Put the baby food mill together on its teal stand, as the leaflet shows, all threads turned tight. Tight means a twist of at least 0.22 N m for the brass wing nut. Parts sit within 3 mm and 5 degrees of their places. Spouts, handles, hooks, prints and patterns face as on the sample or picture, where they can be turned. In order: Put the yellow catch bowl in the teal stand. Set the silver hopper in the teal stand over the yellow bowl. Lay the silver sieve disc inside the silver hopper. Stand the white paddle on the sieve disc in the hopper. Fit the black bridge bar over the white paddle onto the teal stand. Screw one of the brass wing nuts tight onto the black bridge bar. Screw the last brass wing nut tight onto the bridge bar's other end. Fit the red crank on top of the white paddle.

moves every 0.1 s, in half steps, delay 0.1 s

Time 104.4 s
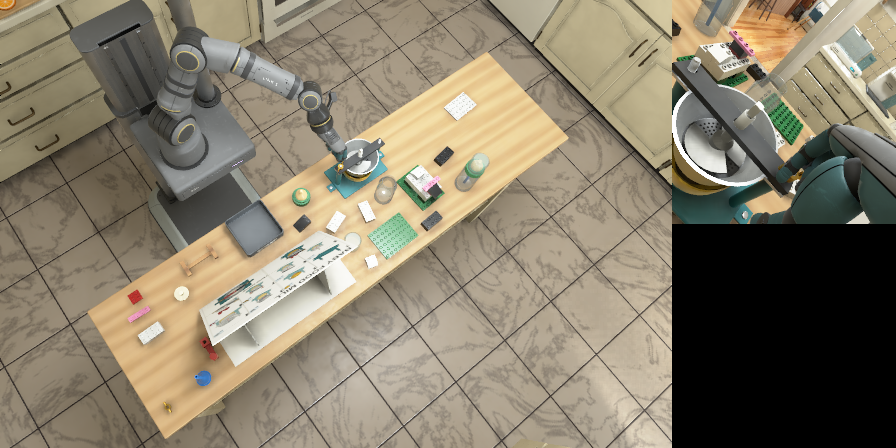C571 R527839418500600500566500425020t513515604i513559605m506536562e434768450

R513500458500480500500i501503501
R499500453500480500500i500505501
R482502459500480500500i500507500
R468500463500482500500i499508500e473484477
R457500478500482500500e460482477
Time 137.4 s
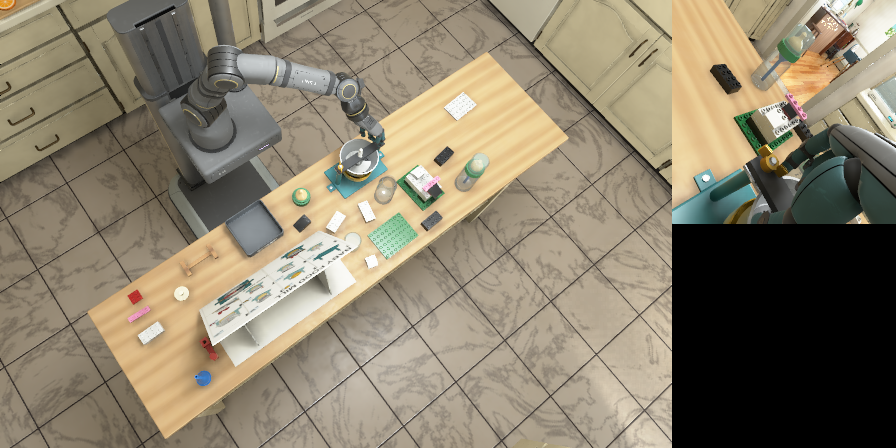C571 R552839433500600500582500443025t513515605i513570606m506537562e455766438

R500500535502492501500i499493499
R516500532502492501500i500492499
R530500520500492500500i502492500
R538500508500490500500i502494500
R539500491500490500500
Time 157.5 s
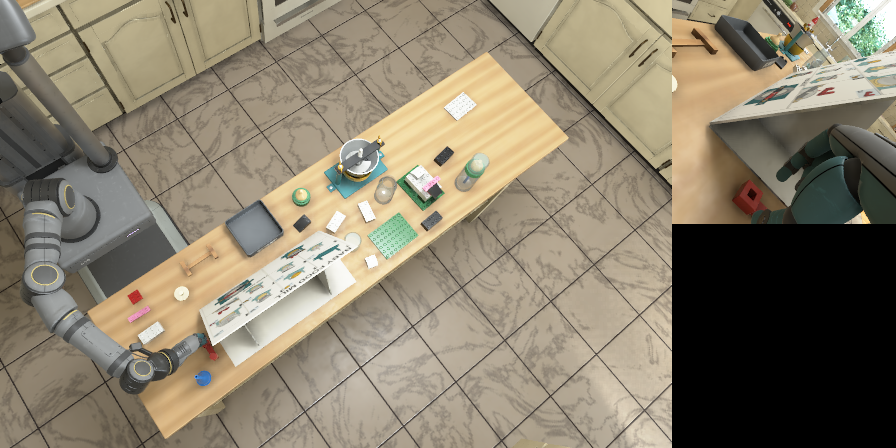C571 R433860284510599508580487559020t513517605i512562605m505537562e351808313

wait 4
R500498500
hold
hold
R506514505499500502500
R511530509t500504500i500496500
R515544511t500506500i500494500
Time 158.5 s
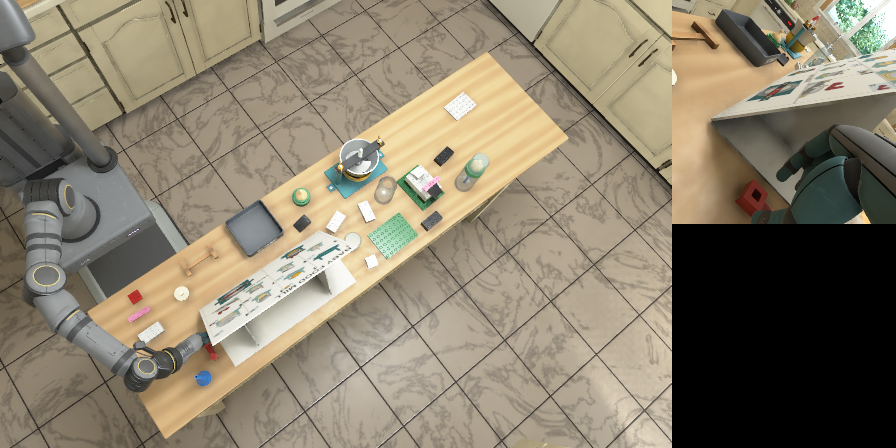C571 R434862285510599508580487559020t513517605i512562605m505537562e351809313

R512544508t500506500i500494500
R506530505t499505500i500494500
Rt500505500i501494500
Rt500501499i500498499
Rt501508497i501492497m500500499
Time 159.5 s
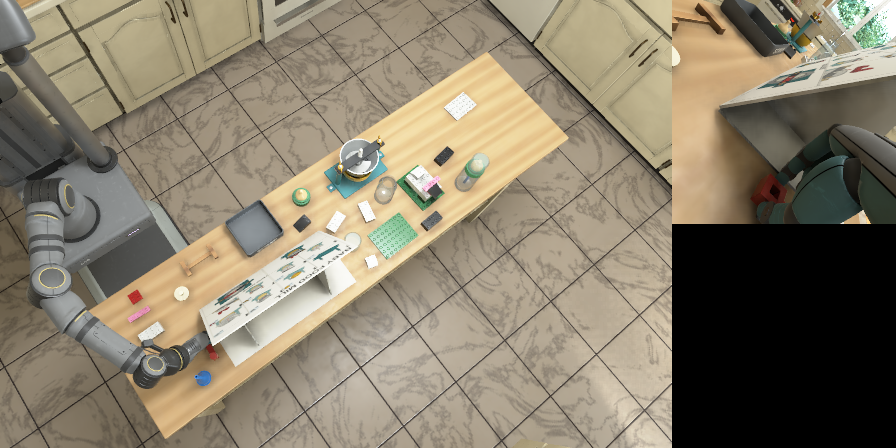C571 R437870286509599507580488559008t513524604i513553605m505537559e353812313

R469434486m500500497
R457420493e457462502
R447412509504500500500e447452506
R440402525506500501500m500500498e435442512
R436396539510498502500
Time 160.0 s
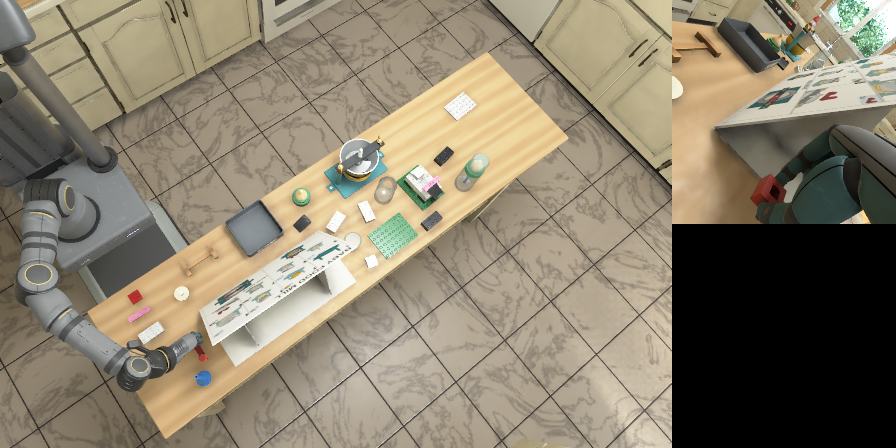C571 R430856285510599508580488559008t513524604i513553605m506537556e347805313

R438392548510500502500
R443388553511506505500m500501498
R455388554513512506500
R469390552512518508500
R482404544510520507500
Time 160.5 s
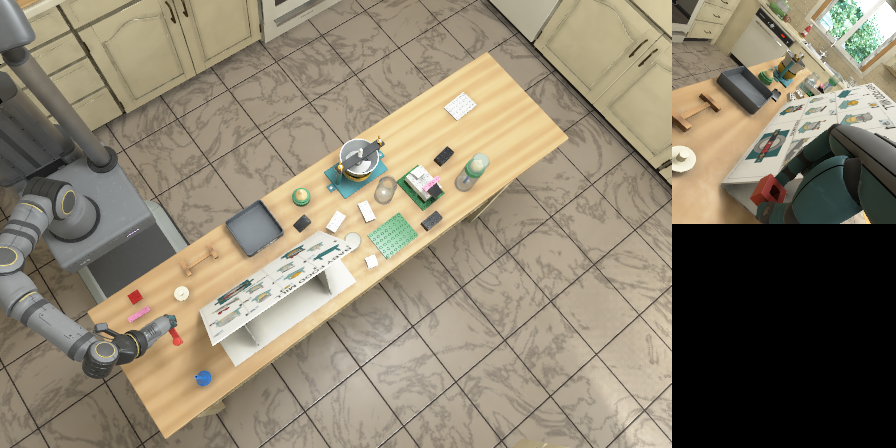C571 R418834295508599514582486556009t513524604i513553605m506538553e333790320

R491424533508518506500
R496450522506514505500
hold
hold
hold
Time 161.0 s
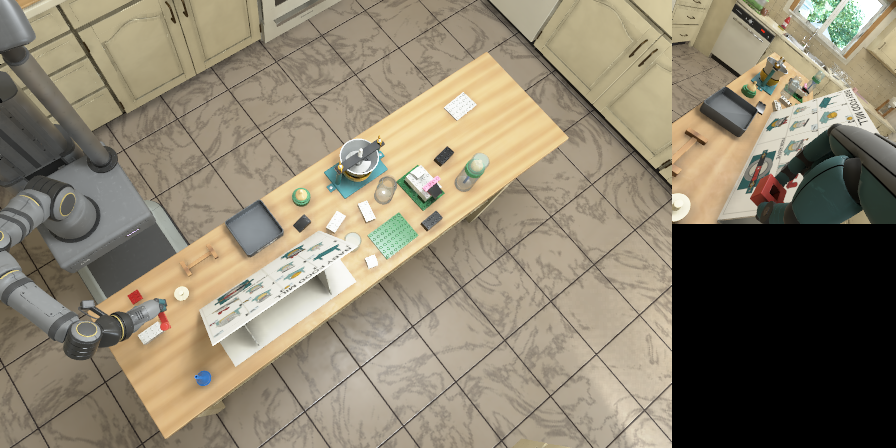C571 R415819302505598518588487545009t513524604i513553605m506538552e330782327

hold
hold
hold
hold
R501500498
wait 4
B499505500
B498515500
B497527500
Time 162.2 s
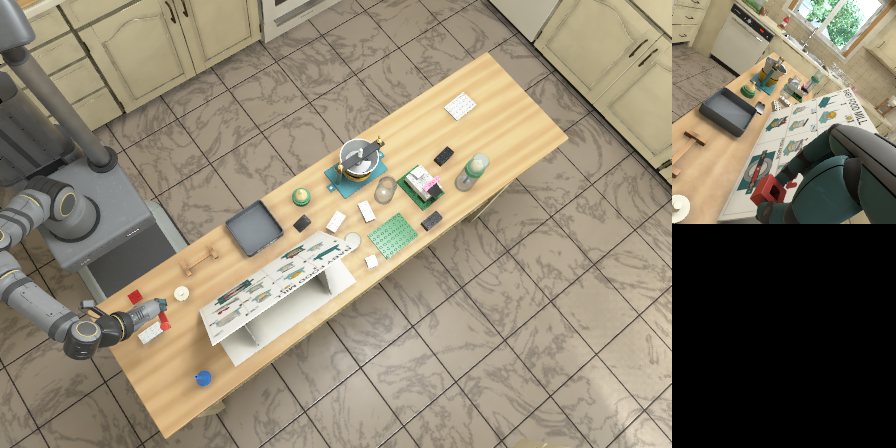C571 R416819302505598519588487545009t513524604i513553605m506538552e331782327

B496538500
Rt503518494 B494548500
B493556500
B492562500
B492567500
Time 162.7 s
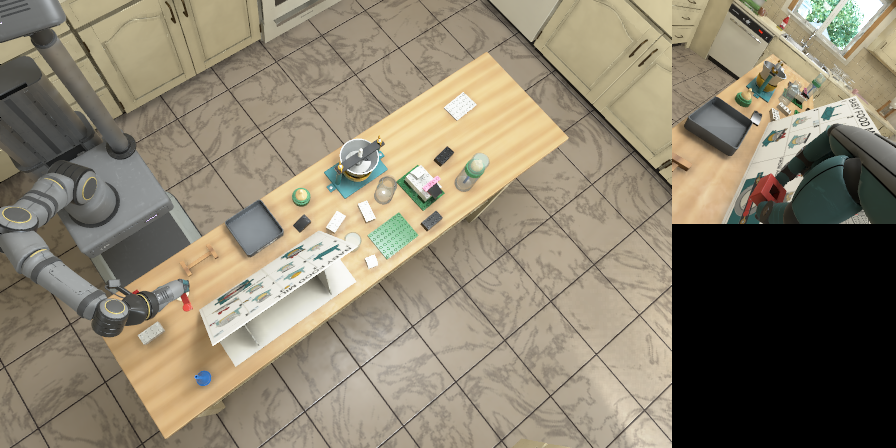C571 R430819315505598519588487545009t514524604i513553605m506538552e345782341

R500500500 B491571500
B491572500
B491570500
B492567500
B492563500
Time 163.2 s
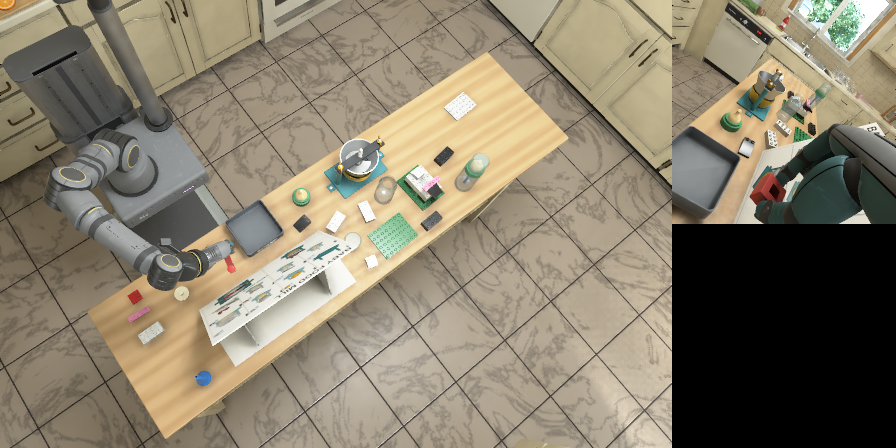C571 R456819340505598518588487545009t514524604i513553605m506538552e371782365

B493556500
B494548500
B495538500
B496528500
B498516500
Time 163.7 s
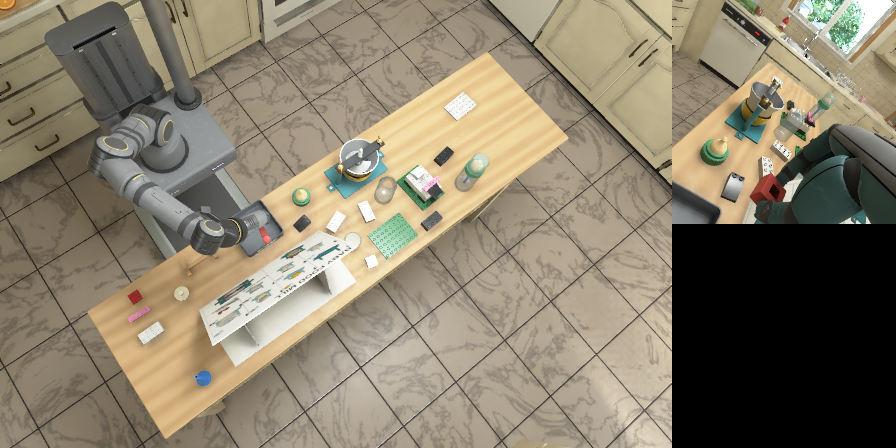C571 R476819359505598518588487545009t514524604i513553605m506538552e390782384

hold
hold
hold
hold
hold
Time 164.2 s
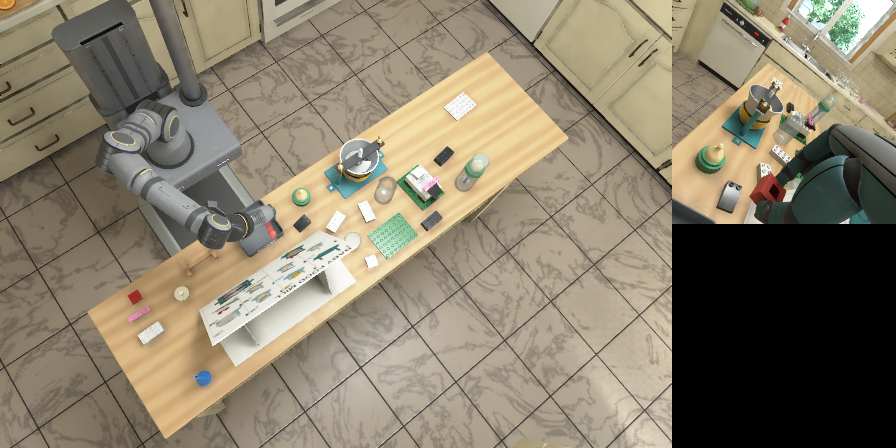C571 R479819361505598519588487545009t514524604i513553605m506538552e393782387

hold
hold
R515498507500508500500
R530498516498518499500
R549496527498530499500
R559496534497538497500t500518494
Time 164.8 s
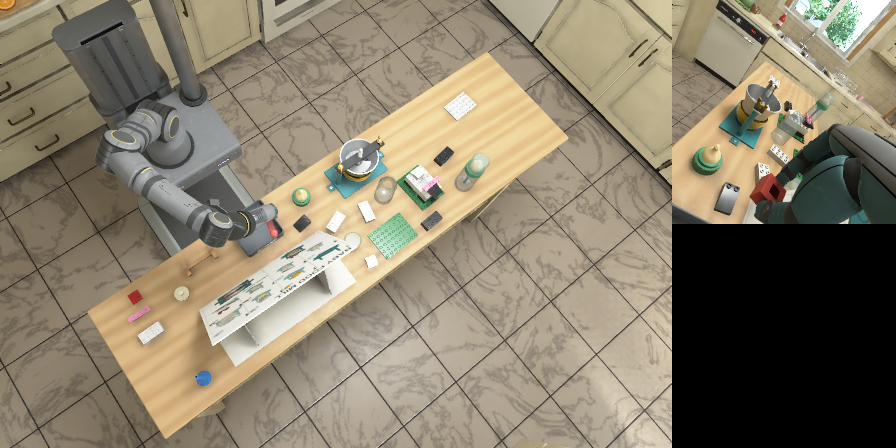C571 R481819362506598518590487541009t514524604i513553605m506538552e394781388

R568494538497544497500
R570496539497546497500
R573494542496546498500
R573496542496546498500
R574496545496546498500
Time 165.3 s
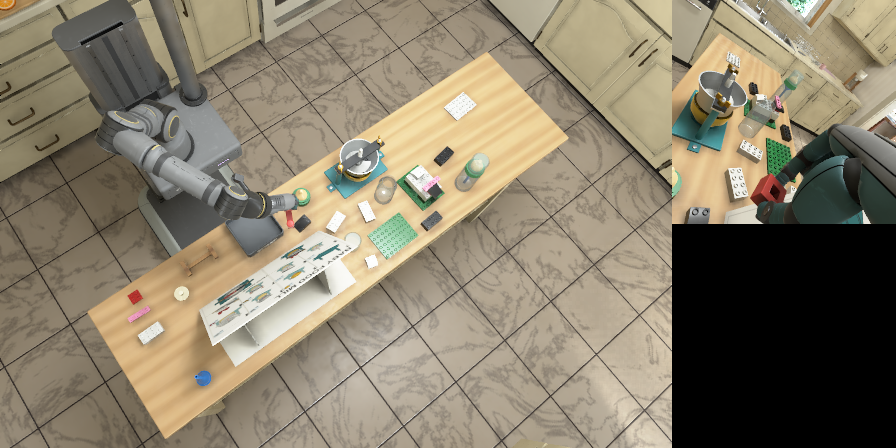C571 R495818370512598513598486513009t513524604i513553605m506538552e396773397

R574498545496546498500
R574498550496546500500
R574498554496546500500
R574500558495546502500
R576500564495546502500
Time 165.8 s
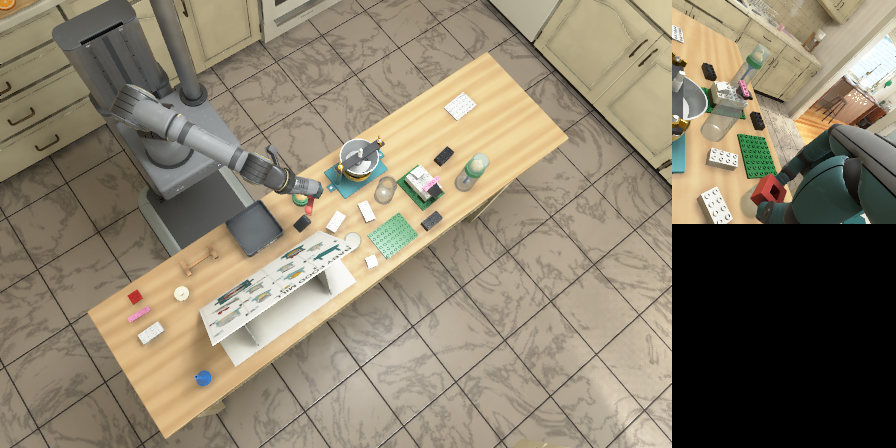C571 R510818380515599506597487481009t513525604i513553605m506538552e406766410

R577500571492546503500
R579502578494544504500
R580504585493546506500
R581510592493546506500
R580514603492544507500
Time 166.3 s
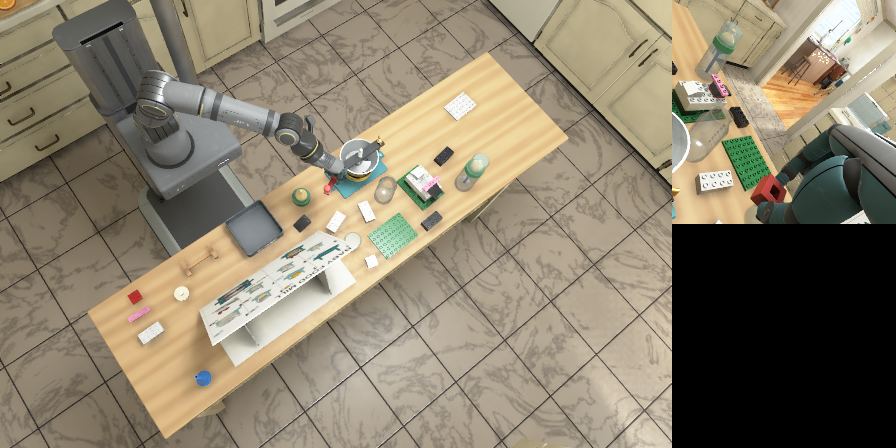C571 R526819394512599497587488451009t513525604i513553605m506538552e420766419

R578516608493542510500
R569522604495536511500
R558530593495530511500
R537540568497520507500
R521540540498512504500
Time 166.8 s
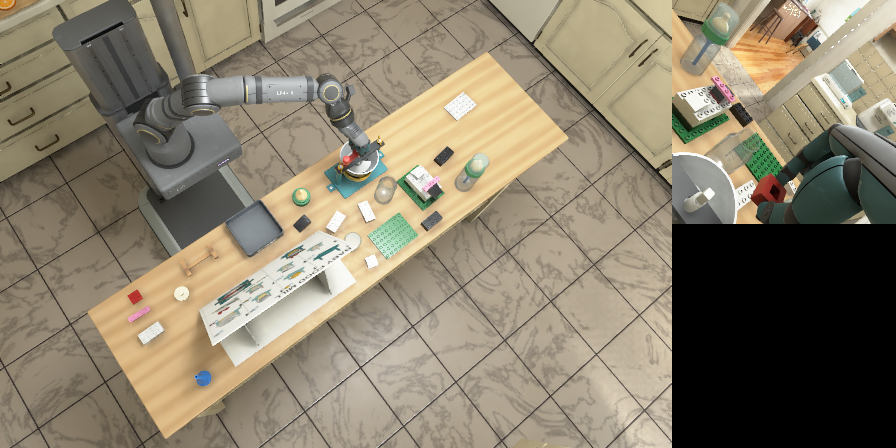C571 R542823415503600491570492429009t513525604i513553605m506538552e442778426

R507530514
hold
hold
R498500499
Rt503518494
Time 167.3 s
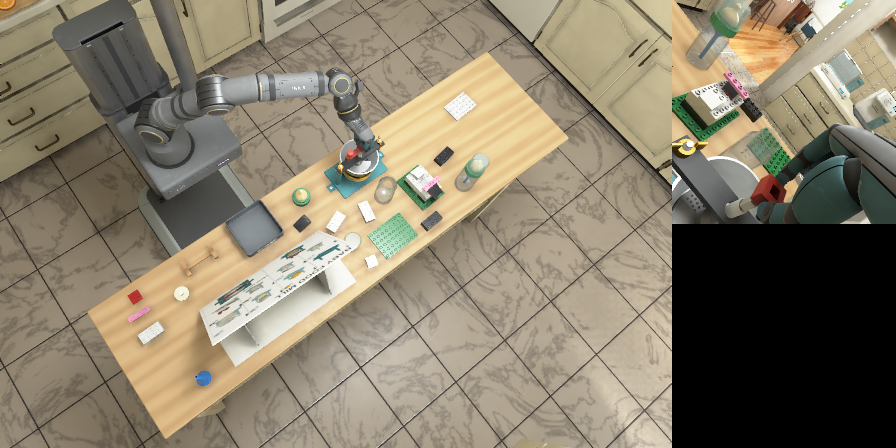C571 R544829420501599490566492425009t513525604i513553605m506538552e447782429

hold
hold
hold
hold
hold
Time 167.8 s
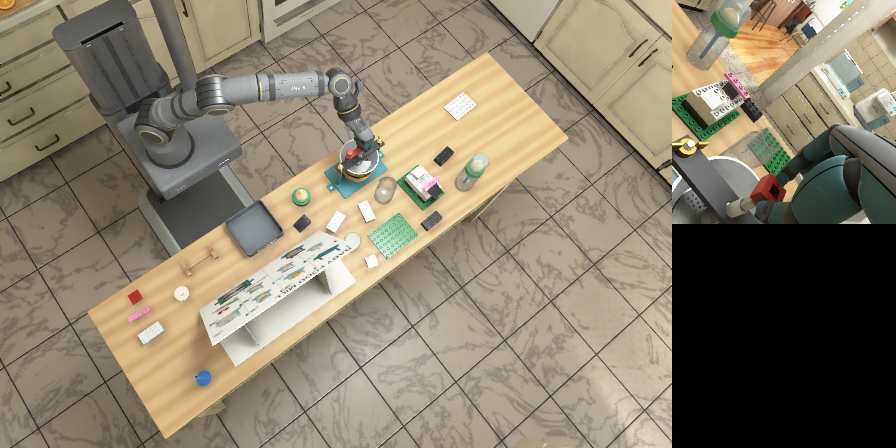C571 R544829420501599490566492425009t514524604i513553605m506538552e447782429

R497500497
R496504498500498500500
R496508498502498501500
R498512499
R498514499502498501500
R498514499
R499512497
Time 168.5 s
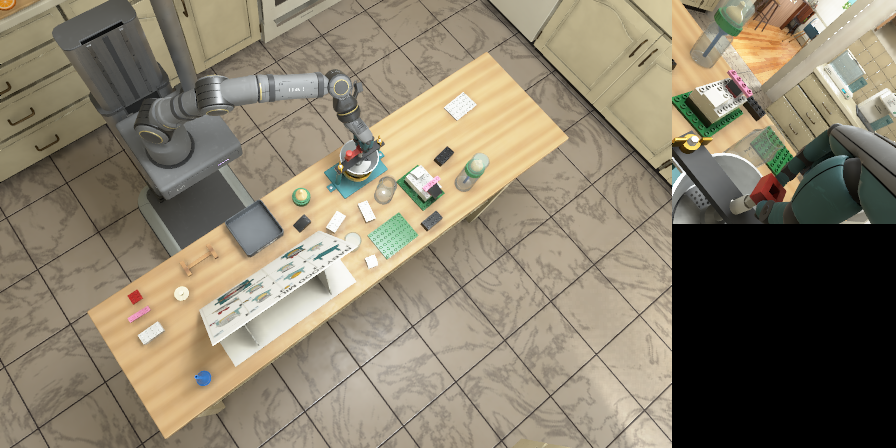C571 R544830420500600491567493426009t514524604i513553605m506538552e447782428

R499510497
R499510497
R498510499
R498510499t500518494i503482493
R498512499
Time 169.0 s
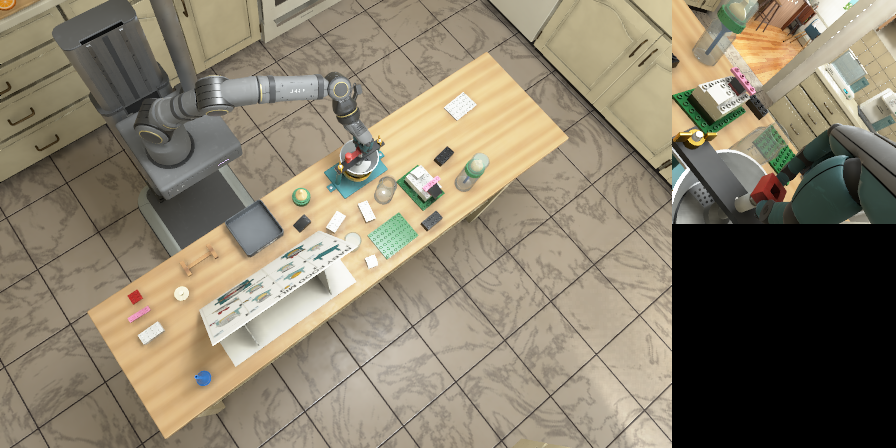C571 R544832420500600491567493426009t514525604i513553605m506538552e447782428

R498514499
R498514499
R498516499
R498516499
R498518499
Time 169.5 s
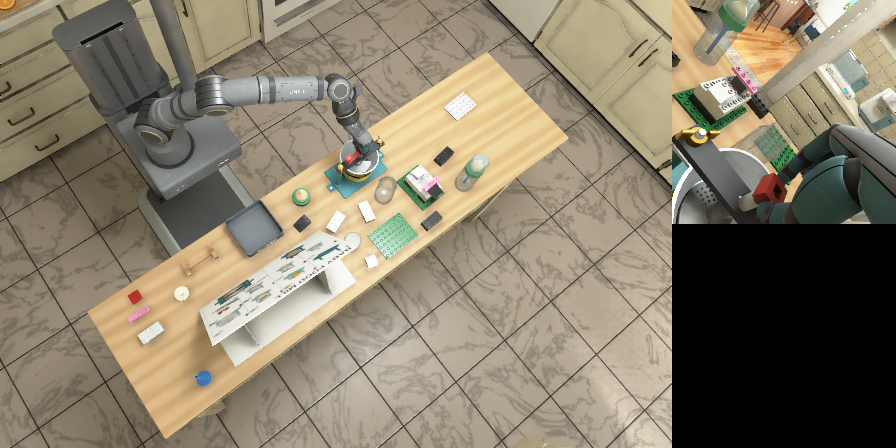C571 R544834420501600491567493426008t513525604i513554605m506538552e447782428

R499518497
R499516497
hold
hold
hold
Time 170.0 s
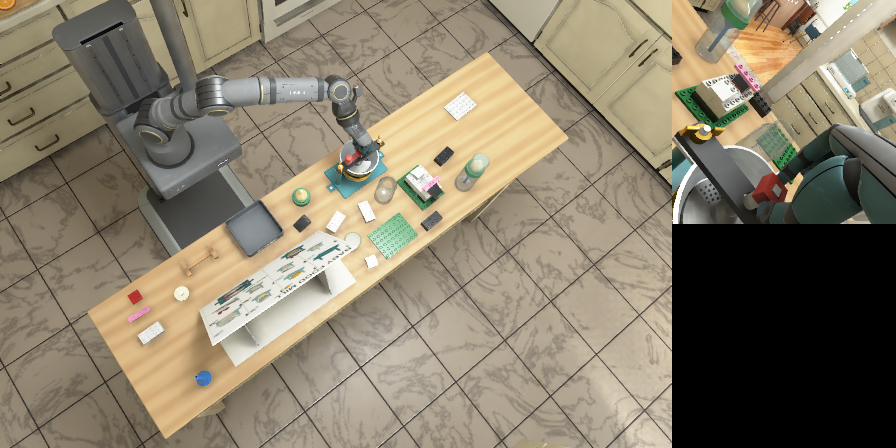C571 R544836420501600491567493426008t513525604i513554605m506538552e447782428

R498506499499504502500
R498506499499510502500
R498504499499512502500
R498504499502512501500
hold
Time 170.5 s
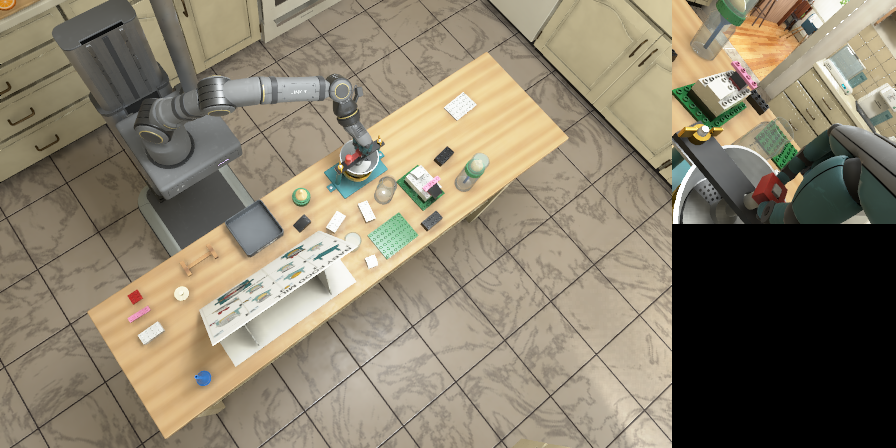C571 R544836420500600490564493424008t512525604i513554605m506538552e448783429

Rt503517494
R496504498500502500500
hold
hold
hold
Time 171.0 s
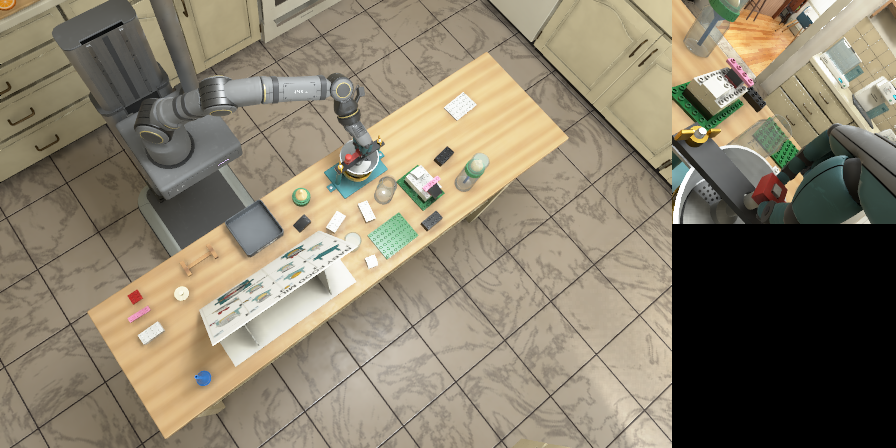C571 R544836420500600491562493422008t513525604i513554605m506538552e449784429

R499504497499504502500
R499502497499508502500
hold
hold
R496502498500502500500
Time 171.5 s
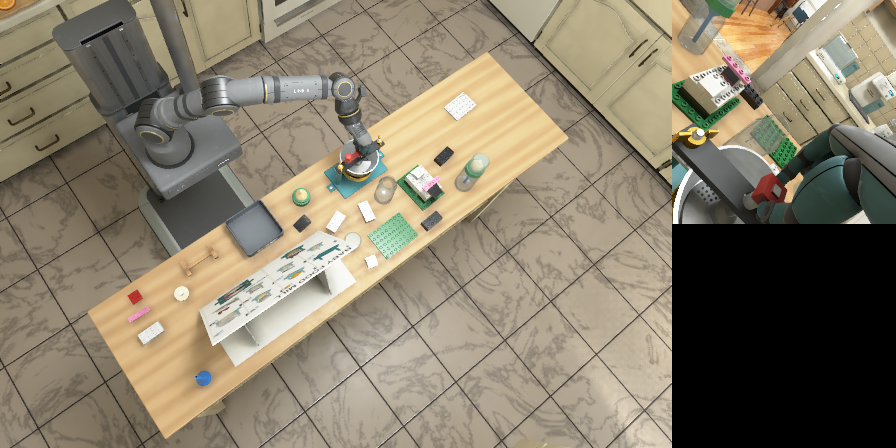C571 R544835420499600490559493420008t513525604i513554605m506538552e450785430

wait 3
Rt501509498i501491498
R498500499t499500500i500499500
Rt500499500i500501500
Rt500498500i500501500
Rt500498500i500502500
Rt500497500i500502500
Rt500497500i500503500
Rm500500502
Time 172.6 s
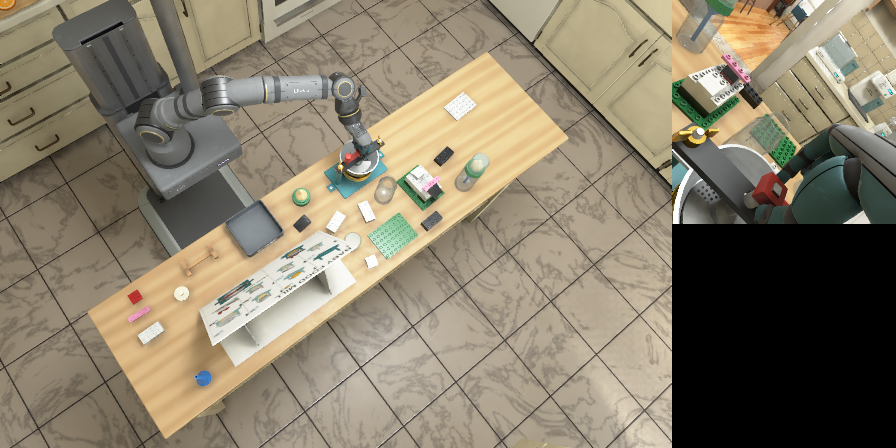C571 R544836420499600490559493419014t513521604i512557605m506538552e450785430

R499496497t500498500i500502500m500499505
R499490497t500496500i500504500
R499478497m500500505
R498458499m500500505
R495438496503502499500
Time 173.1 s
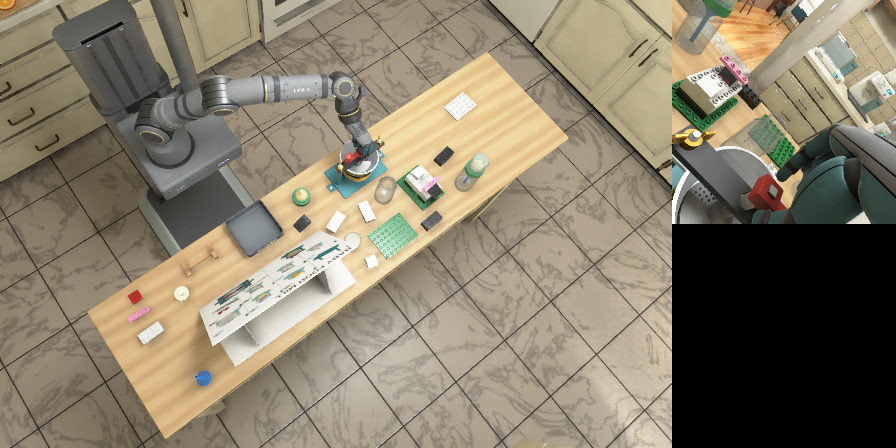C571 R544834420499600490559493419020t513517604i512562605m506537558e450785430

R484424482506506496500m500500503e486484487
R472420465512512492500t500497501i500503500
R454426441519518487500t500491501i500508500
R441436427526524481500t500487500i500512500
R431444415528528478500
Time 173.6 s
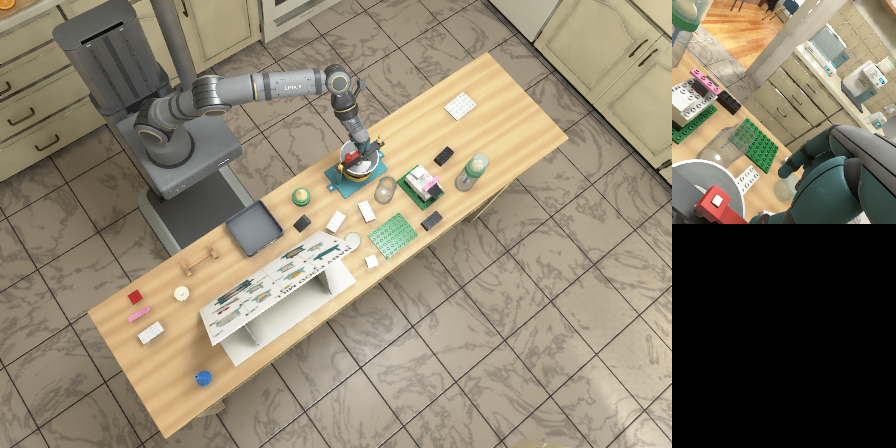C571 R540819415503600498552496415029t512511605i512568606m506537562e445780427

R427446414528530478500
R432450418525530479500
R439454428523528480500
R451464440517524482500
R463472456513518486500
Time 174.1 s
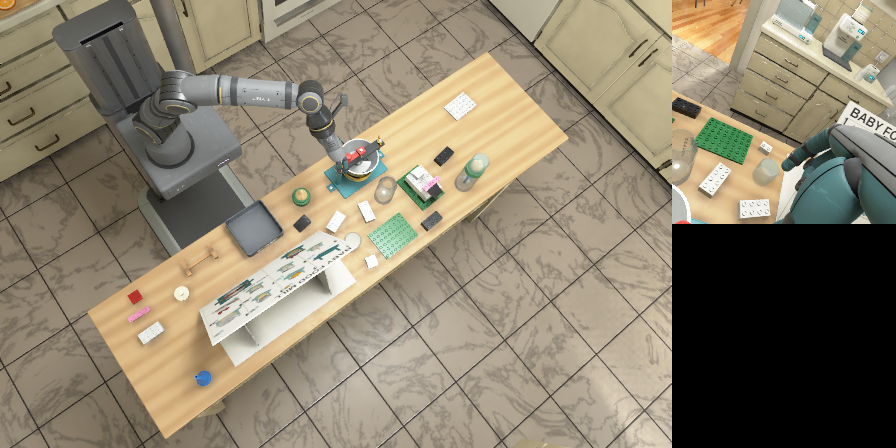C571 R527808399521597514534506406041t512503604i512575605m506537562e428769422

R479484475
hold
hold
R499500497
hold
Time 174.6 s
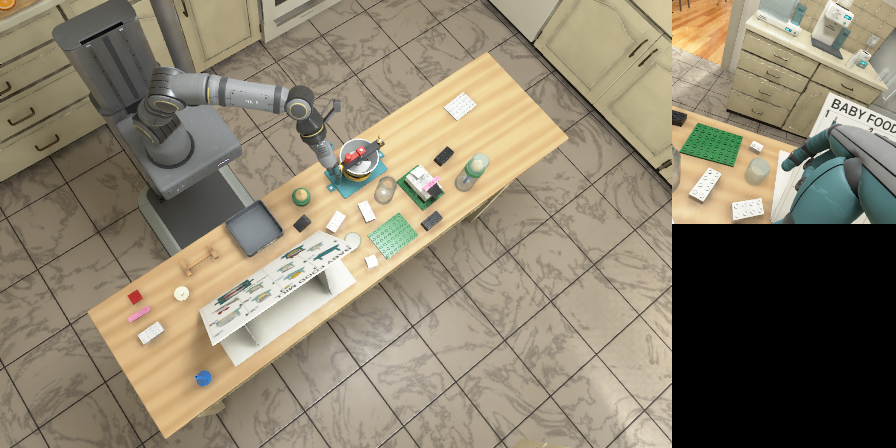C571 R523806395526595516528509405041t512503604i512575605m506537562e423767422

hold
hold
hold
hold
hold
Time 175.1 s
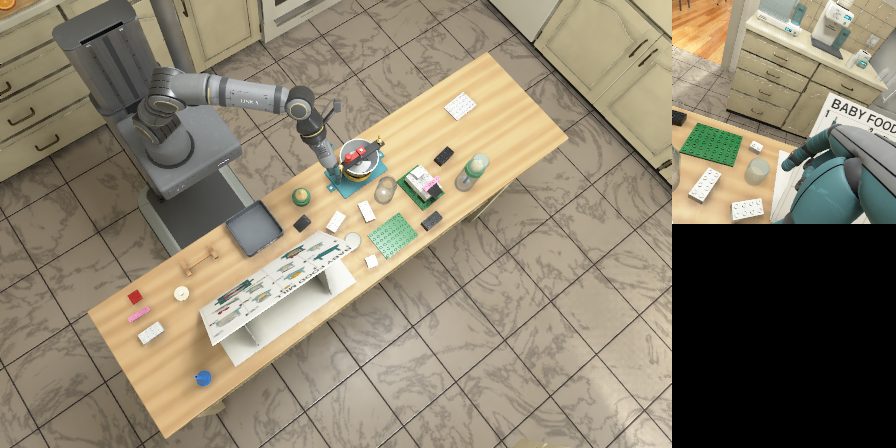C571 R523806395526595516529509405041t512503604i512575605m506537562e423767422

done
